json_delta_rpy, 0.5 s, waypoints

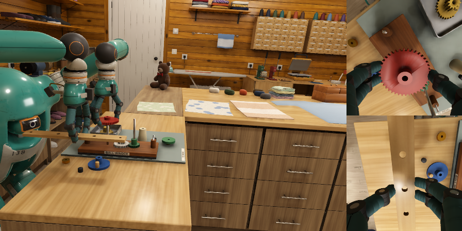R 528 -148 1035, 0 0 -100, -34 94 0, 25, tips 0 -20 145, 12 21 146, -12 22 146. L 469 70 1013, 0 0 -100, 27 96 0, 70, tips 0 46 145, 12 -41 146, -12 -42 146. Base. Camera 998 -664 1298, -33 90 -28, 93 36 6

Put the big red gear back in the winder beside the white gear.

{"right": {"position": {"x": -0.1, "y": 0.1, "z": 0.2}, "grip": 0.08, "thumb": {"thumb_x": 0.0, "thumb_y": 40.9, "thumb_z": -25.9}, "index": {"index_x": 0.0, "index_y": -37.4, "index_z": -20.5}, "middle": {"middle_x": 0.0, "middle_y": -37.3, "middle_z": -20.5}}, "left": {"position": {"x": 0.0, "y": 0.2, "z": -7.5}, "grip": 0.44, "thumb": {"thumb_x": 0.0, "thumb_y": -14.6, "thumb_z": -0.9}, "index": {"index_x": 0.0, "index_y": 11.7, "index_z": -1.0}, "middle": {"middle_x": 0.0, "middle_y": 11.7, "middle_z": -1.0}}, "base": {"forward": 0.1, "left": -0.2, "turn_left": 0.0}}
